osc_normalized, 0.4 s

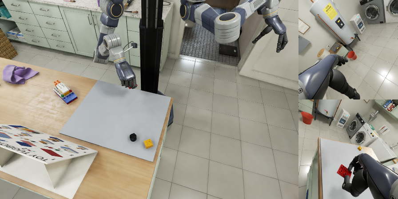R 396 -96 85, 3 2 -100, 82 58 4, 8, tips 18 30 107, 18 62 108, 6 44 67, -10 41 60, -21 40 54. L 242 590 260, 0 0 -100, -62 -78 0, 96, tips 15 12 123, 21 -106 124, 4 -106 125, -13 -107 122, -28 -104 102. Base. Camera 1008 10 702, -65 0 -76, -3 100 2

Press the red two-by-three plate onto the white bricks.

[-0.003, -0.540, 0.020, 0.002, -0.003, -0.451, 1.00, 0.000, 0.000, 0.000, 0.000, 0.000, 0.000, 0.000, 0.000, -0.006, -0.006, 0.005, -0.011, 0.000, 0.006, -0.008, 0.000, 0.000, 0.000, 0.000, 0.000, 0.000, -1.00, 0.000, 0.000, 0.000, 0.000, 0.000, 0.000, 0.000, 0.000, 0.000, 0.000, 0.000, 0.000, 0.000, 0.000, 0.000, 0.000, 0.000, 0.000]
